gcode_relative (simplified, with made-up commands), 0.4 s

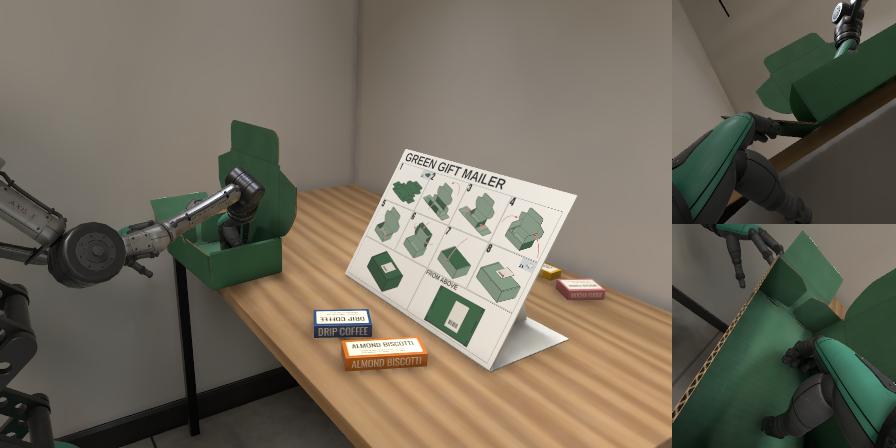R 558 -62 797, 10 0 -99, 5 100 1, 77, tips 14 2 124, 21 93 126, 4 94 125, -13 95 121, -28 96 106. L 439 156 759, 87 -23 -44, -43 12 -90, 96, tips 15 13 123, 21 -105 124, 4 -105 126, -13 -107 122, -28 -104 102. Base. Camera 159 -1134 1265, 50 80 -32, 85 -53 1

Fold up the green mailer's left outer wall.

T1 G91 G1 X0.0 Y0.0 Z0.0 A0.0 B0.0 C0.0 S79.0
T2 G91 G1 X-2.2 Y-22.5 Z30.2 A2.4 B8.1 C-1.9 S96.0
T2 M100 (index) 0.3 -1.1 -0.8
T2 M100 (middle) -0.1 -0.1 0.2
